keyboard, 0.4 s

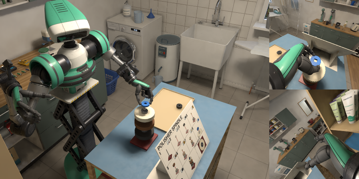R -360 558 684, 95 32 -3, -4 3 -100, 96, tips 15 -12 123, 21 106 124, 4 106 125, -13 107 122, -28 104 102. L 46 788 980, 8 70 -71, -99 0 -12, 26, tips 16 -18 124, 15 -73 125, 6 -45 63, -10 -42 56, -22 -42 51. Base. Camera 1076, -1 58 81, 100 2 0

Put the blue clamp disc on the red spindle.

L> a1 f7 s2 x15
